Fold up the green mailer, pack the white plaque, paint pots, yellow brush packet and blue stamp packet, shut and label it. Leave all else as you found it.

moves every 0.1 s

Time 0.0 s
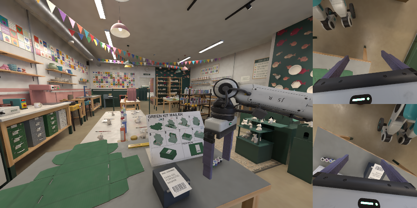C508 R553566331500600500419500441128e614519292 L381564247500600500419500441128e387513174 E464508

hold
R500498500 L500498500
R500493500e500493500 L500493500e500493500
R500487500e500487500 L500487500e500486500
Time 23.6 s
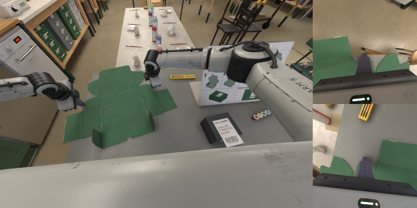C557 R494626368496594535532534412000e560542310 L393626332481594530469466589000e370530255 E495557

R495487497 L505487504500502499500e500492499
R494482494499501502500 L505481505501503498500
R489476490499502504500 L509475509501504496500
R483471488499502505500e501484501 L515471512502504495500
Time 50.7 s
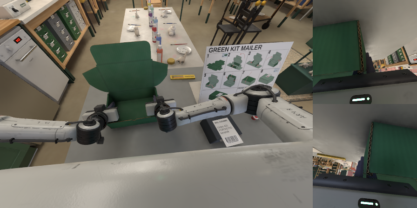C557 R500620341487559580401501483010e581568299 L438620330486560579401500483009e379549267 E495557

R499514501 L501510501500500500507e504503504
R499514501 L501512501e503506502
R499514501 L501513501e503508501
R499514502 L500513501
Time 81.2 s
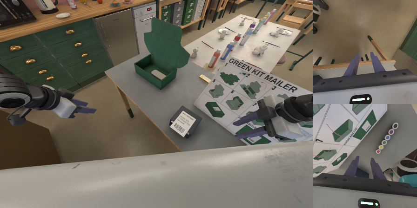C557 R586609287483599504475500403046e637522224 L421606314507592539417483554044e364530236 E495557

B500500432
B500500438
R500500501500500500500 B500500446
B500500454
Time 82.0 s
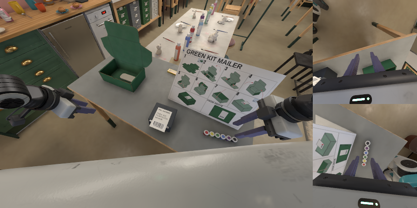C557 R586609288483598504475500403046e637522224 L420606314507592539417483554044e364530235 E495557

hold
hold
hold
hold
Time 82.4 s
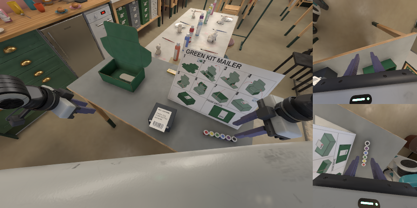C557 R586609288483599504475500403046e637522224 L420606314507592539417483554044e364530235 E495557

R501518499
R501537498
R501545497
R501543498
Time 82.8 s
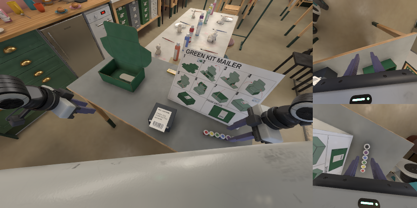C557 R586622287483599504475500403046e637524229 L420606314507592539417483554044e364530235 E495557

R501535498
R500524499501501500500
R500512500
hold
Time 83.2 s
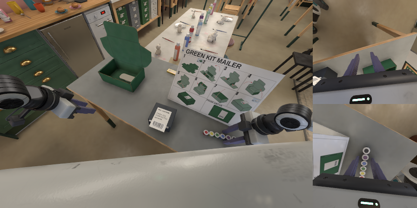C557 R587634286483598505475500403046e638527234 L420606314507592539417483554044e364530235 E495557

hold
R500500500500500500460
R500500501500500500460
R500501500500500500460
hold
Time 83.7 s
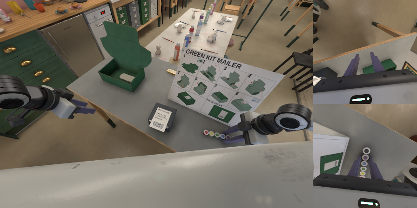C557 R587634286483598505475500403025e638527234 L420606314507592539417483554044e364530235 E495557

R500500500500500500467
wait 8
R500500499
hold
hold
hold
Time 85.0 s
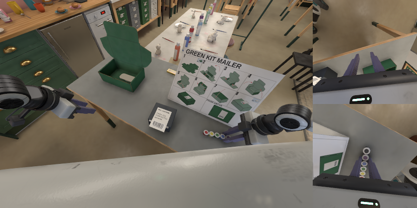C557 R587634286483598505475500403025e638527234 L420606314507592539417483554044e364530235 E495557

R500492500
R500483500
R500469500
R500458500
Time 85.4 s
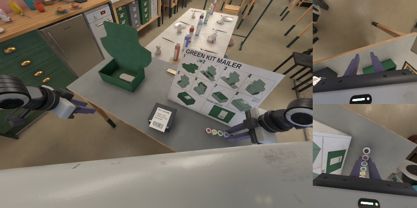C557 R587624286483598505474501403025e637524230 L420606314507592539417483554044e364530235 E495557

R500457500e498492478
R500463499
R499473500
R500483500
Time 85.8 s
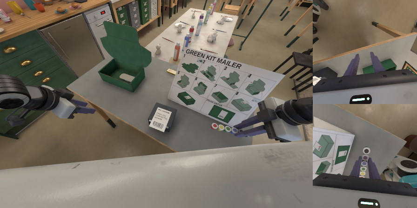C557 R587610286483599505475500403025e636521223 L420606314507592539417483554044e364530235 E495557

R500492500
hold
hold
B500500501
B500500506
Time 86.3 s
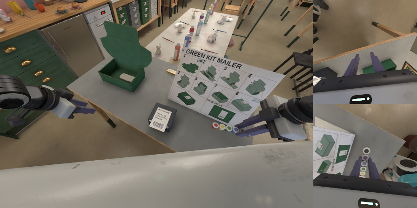C557 R587608286483598505475500403025e636521222 L420606314507592539417483554044e364530235 E495557

B500500516
B500500528
R499500501 L499500499 B500500539
B500500549
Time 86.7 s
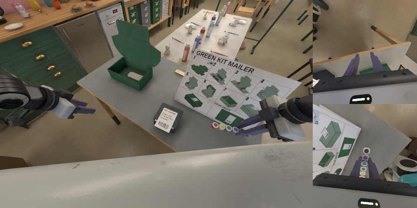C557 R586608286483598505475500403025e636521222 L420606314507592539417483554044e363530235 E495557

B500500558
R500499500500499500500 B500500565
L499500500 B500500570
B500500574
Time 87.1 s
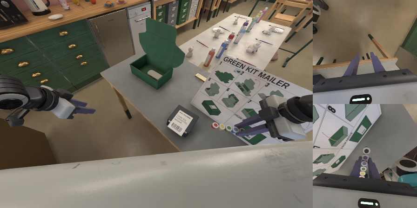C557 R586608286483598504476500403025e637521219 L420606314507592539417483554044e364530238 E495557

B500500577
R499500501 B500500578
B500500577
R500500500 B500500573
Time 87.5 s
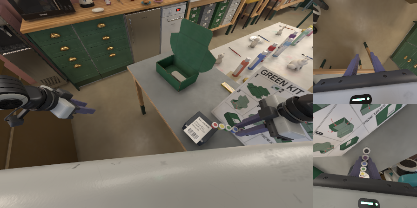C557 R586608287483598504476500403025e637521223 L420606314507592539417483554044e363530234 E495557

B500500568
B500500562
B500500554
B500500545
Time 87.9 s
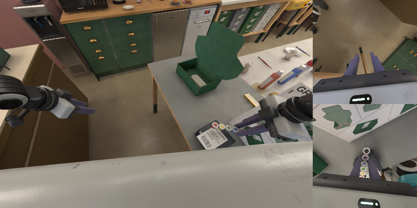C557 R586608287483599504476500403025e637521223 L420606314507592539417483554044e363530234 E495557

R501500499 L501500500 B500500535
B500500524
B500500512
R500500499500501500500 L501500501
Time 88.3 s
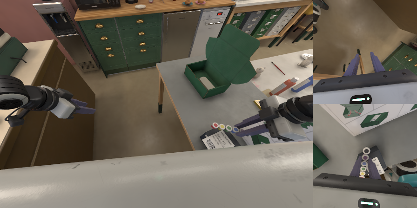C557 R586608286483598504475500403025e637521222 L420606314507592539417483554044e364530235 E495557

hold
hold
hold
R498500517500506500500
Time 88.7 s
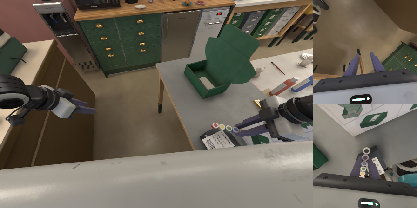C557 R586608286483599504475500403025e636521222 L420606314507592539417483554044e364530235 E495557

R496500535500511500500
R494500548500515500500
R494500554501517500500
R494499556501518500500
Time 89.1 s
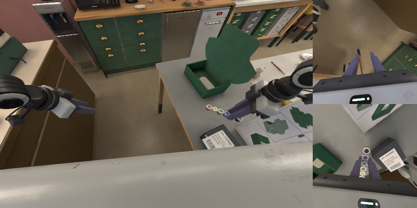C557 R584608308485599508452500412025e638530239 L420606314507592539417483554044e364530235 E495557

R494499556501518500500
R494500557501518500500
R493500557501518500500
R493499556501518499500e482514544
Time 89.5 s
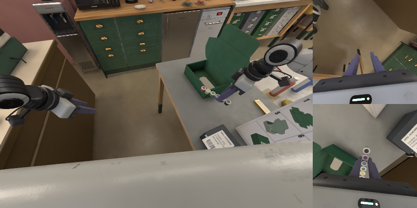C557 R581608329487598511433499426025e633540260 L420606314507592539417483554044e364530235 E495557

R494499556501518499500
R495499556501518500500
R494499556501518500500
R495499554501518499500
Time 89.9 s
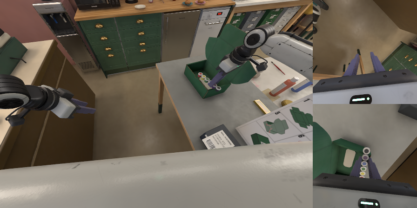C557 R578608357491599514413499450025e622545279 L420606314507592539417483554044e363530235 E495557

R495500551502517499500
R496504541502513499500
R498508529502508499500
R500512515501504500500
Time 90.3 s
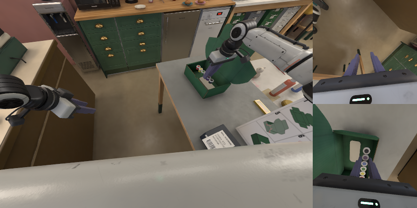C557 R577611372494599516406500466025e609547291 L420606314507592539417483554044e364530235 E495557

R501512505
R500508501501500500500
hold
hold
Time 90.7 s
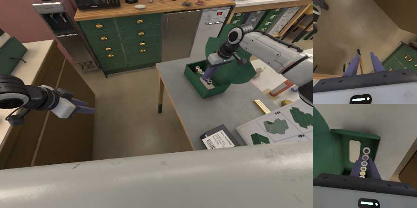C557 R576614373494598516406500466025e608548292 L420606314507592539417483554044e364530235 E495557

hold
hold
R501515500
R501531500e498509499
R500539500e496511500
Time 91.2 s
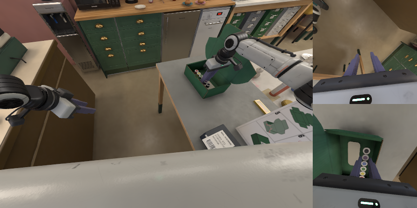C557 R577620373494599516406500466025e608550292 L420606314507592539417483554044e364530235 E495557

R500535500
R500526499
R500516500501500500510
R499508500500500500509
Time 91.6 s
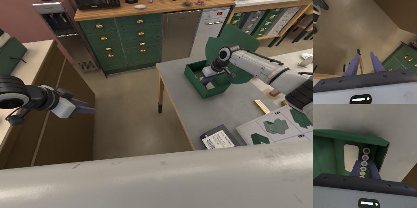C557 R577632372494598516406500466025e606554292 L420606314507592539417483554044e364530235 E495557

hold
R500500500
hold
hold
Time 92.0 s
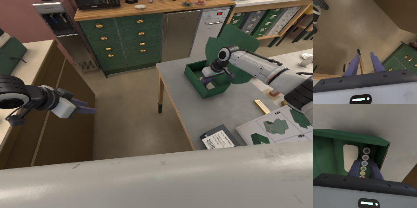C557 R577633373494599516406500466034e606555292 L420606314507592539417483554044e364530235 E495557

hold
hold
R500492500
R500482500
R500466500
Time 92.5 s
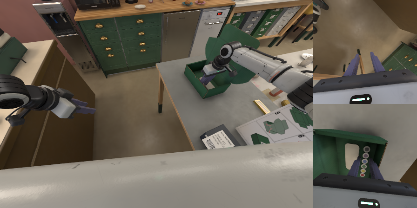C557 R577627372494598516406500466034e606553292 L420606314507592539417483554044e364530235 E495557

R501455498
R506453491
R513460481499500499500
R521476469497500499500
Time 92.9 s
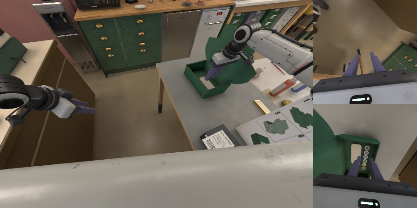C557 R581609367495599516406501466034e613547288 L420606314507592539417483554044e364530235 E495557

R527490460e530489471
R531497455497500499500
R532497454496500499500
R534498457496500500500
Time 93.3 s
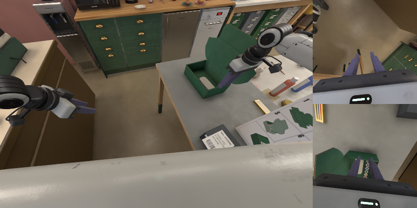C557 R592607350496599513406501466034e626542274 L420606314507592539417483554044e364530235 E495557

R538498461496500500500
R542499466496500499500
R546499471496501499521
R549499478497501499500
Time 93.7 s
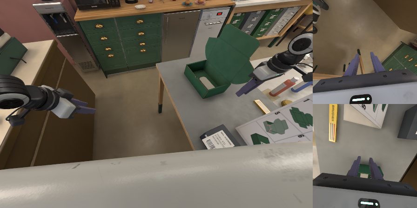C557 R613606334497600508406500467034e634538258 L420606314507592539417483554044e364530235 E495557

R551500483497502499500
R553501488497502499500
R554501491497502499500
R554501493498502499500
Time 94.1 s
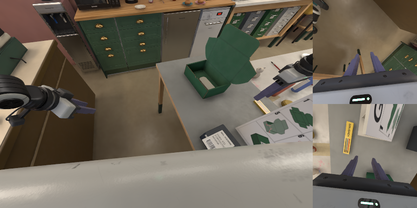C557 R633606329498600504405500469055e636535252 L420606314507592539417483554044e364530235 E495557

R553501493498502499500
R553502492497502498500
R551504490498503498500
R540508487502504499500
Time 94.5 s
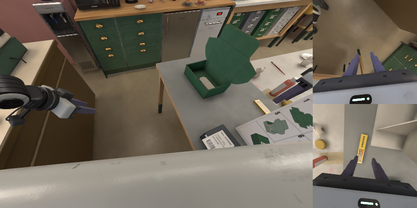C557 R658607325499600501404499473055e635536253 L420606314507592539417483554044e364530235 E495557

R527511484505504500500
R514511485505503501500
R503509490504503501500
hold
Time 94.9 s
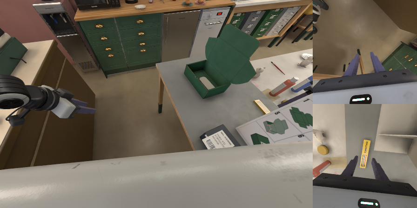C557 R663612320498600508402500478055e637533246 L420606314507592539417483554044e364530235 E495557

R499501499501501500500
hold
hold
R500518500
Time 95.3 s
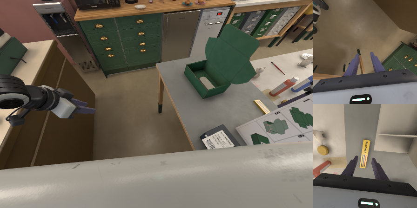C557 R663612320498600509402500478055e637533245 L420606314507592539417483554044e364530235 E495557

R500536501
R499545502
R500543502500501500500
R500535501
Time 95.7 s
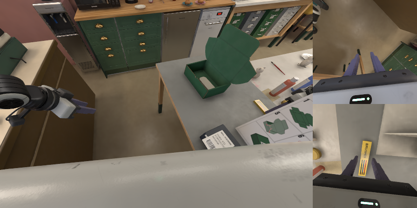C557 R663631320498600508402499479055e636537249 L420606314507592539417483554044e364530235 E495557

R500523501
R500511500
R500503499
hold
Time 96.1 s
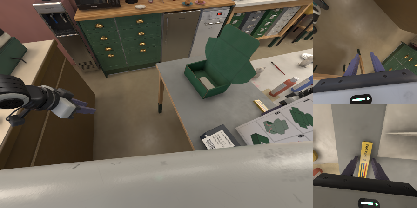C557 R663635320498600508402500479055e635540251 L420606314507592539417483554044e364530235 E495557

R500500500500500499460
R500500500500500500460
R500500500500500500460
hold
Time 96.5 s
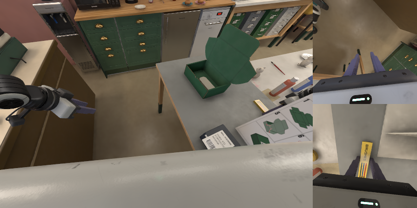C557 R663635320498600508402500479035e635540251 L420606314507592539417483554044e364530235 E495557

R500500500500500500460
R500500500500500500490
R500500500500500500490
R500500500500500500490
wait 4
R500493501
R500484503500499500500
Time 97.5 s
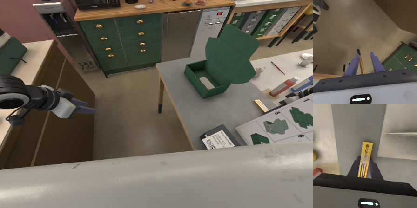C557 R663634320498600508402500479033e635539251 L420606314507592539417483554044e364530235 E495557

R500473508498493499500
R499465512496486498500
R493462514494483498500e496498514
R485463513494483497500e497496515
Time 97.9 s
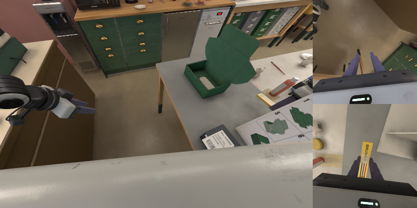C557 R661620325499600503407500463033e635538254 L420606314507592539417483554044e364530235 E495557

R473468510494484497500
R462474506495485498500
R454483503497487500500
R449491499500489501500
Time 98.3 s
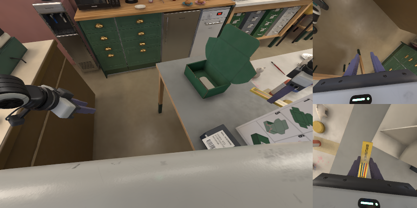C557 R649609328503600497417501444033e634536256 L420606314507592539417483554044e364530235 E495557

R447496497501491502500
R447498496501492503500
R446499496501492503500
R446499498502492503500
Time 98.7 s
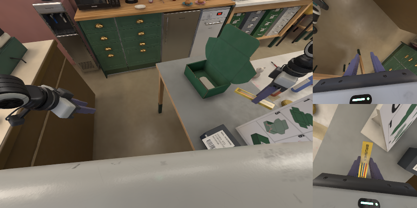C557 R623607326502600499427501432033e635536253 L420606314507592539417483554044e364530235 E495557

R447499504502492503500
R449499513501493502500
R457500526501502502500e488508532
R467501538502512502500
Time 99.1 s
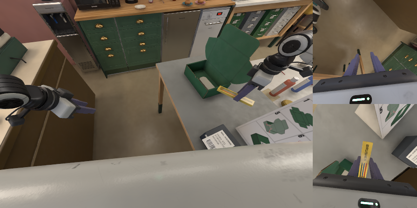C557 R602607332499600501431500428033e632539262 L420606314507592539417483554044e364530235 E495557

R477501547502516502500
R483502551503515502500
R486502552503515501500
R487502552503515501500
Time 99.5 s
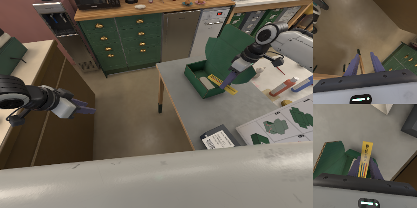C557 R593608353497600504416499446033e621543280 L420606314507592539417483554044e364530235 E495557

R488502552503515501500
R489503550503514500500e464498534
R492507539502511500500
R496512527502507500500
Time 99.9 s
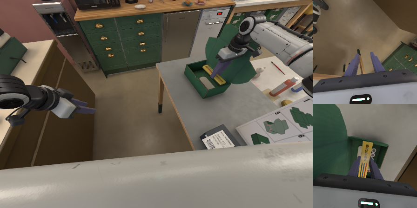C557 R588609373496600506407499463033e605543295 L420606314507592539417483554044e364530235 E495557

R500515514
R502513505
R502508501
hold
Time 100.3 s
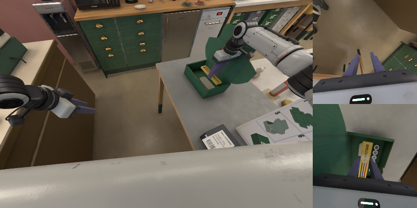C557 R588615377497600508406500466033e602545297 L420606314507592539417483554044e364530235 E495557

hold
hold
R501522500
R501542500
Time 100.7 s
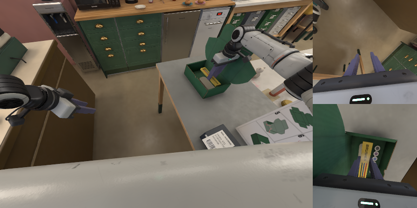C557 R589618377497600508406500466033e601547298 L420606314507592539417483554044e364530235 E495557

R501542500
R500528501501501499510
R500514501
hold
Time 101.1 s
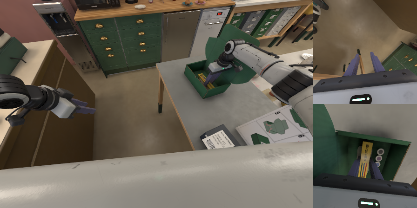C557 R589632377497600508406500466041e598553298 L420606314507592539417483554044e364530235 E495557

hold
hold
hold
R500488500
R500473500
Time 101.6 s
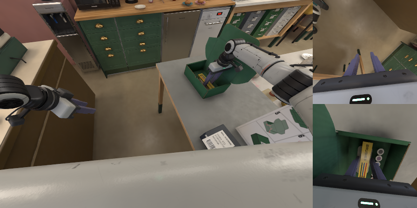C557 R589631377497600508406500466043e598552298 L420606314507592539417483554044e364530235 E495557

R500458500
R501452496e513478498
R503460480499500500500
R507475462497500500500
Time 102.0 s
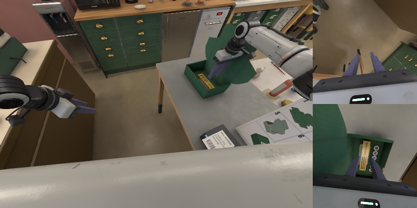C557 R589612374498600509406501466043e606544294 L420606314507592539417483554044e364530235 E495557

R509490450496500500500
R510498445496500499500
R512501444496500499500
R516501445496500500500
